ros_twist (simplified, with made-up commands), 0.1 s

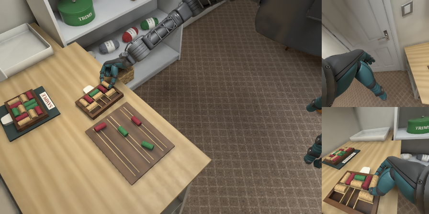R 354 -649 40, 67 -3 -74, -16 -98 -11, 27, tips 14 18 124, 15 75 125, 6 45 63, -10 43 56. L 493 54 454, 5 -11 -99, -98 -19 -3, 96, tips 15 12 123, 21 -106 124, 4 -106 125, -13 -107 122. Base. Camera 808 -76 817, -49 -30 -82, -52 85 -1

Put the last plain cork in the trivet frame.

right_twist: {linear: {x: 0.000, y: 0.000, z: 0.000}, angular: {x: 0.00, y: 0.00, z: 0.00}}
right_gripper: {position: 0.027}
right_thumb: {thumb_x: 0.000, thumb_y: -0.036, thumb_z: 0.005}
right_index: {index_x: -0.005, index_y: 0.036, index_z: 0.005}
right_middle: {middle_x: 0.000, middle_y: 0.000, middle_z: 0.000}
right_ring: {ring_x: 0.000, ring_y: 0.000, ring_z: 0.000}
left_twist: {linear: {x: 0.000, y: 0.000, z: 0.000}, angular: {x: 0.00, y: 0.00, z: 0.00}}
left_gripper: {position: 0.096}
left_thumb: {thumb_x: 0.000, thumb_y: 0.000, thumb_z: 0.000}
left_index: {index_x: 0.000, index_y: 0.000, index_z: 0.000}
left_middle: {middle_x: 0.000, middle_y: 0.000, middle_z: 0.000}
left_ring: {ring_x: 0.000, ring_y: 0.000, ring_z: 0.000}
cmd_vel: {linear: {x: 0.000, y: 0.000}, angular: {z: 0.00}}
